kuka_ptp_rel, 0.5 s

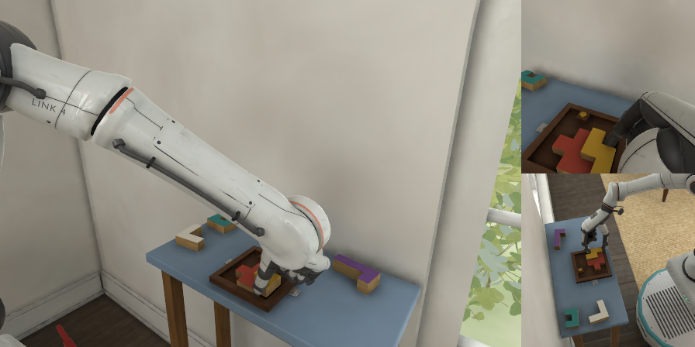R joints 52 15 113 40 64 -89, 514 -252 46, 7 45 -89, 99 -13 1, 31, tips 21 31 176, 21 104 178, 9 63 94, -14 59 84, -31 58 76. Torso joints 372. Camera -11 -526 485, 83 47 -32, 49 -87 -1

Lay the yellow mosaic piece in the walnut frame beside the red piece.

PTP_REL {A1 0.26, A2 0.32, A3 0.50, A4 0.51, A5 -0.32, A6 -0.88}
GRIP(15.9)
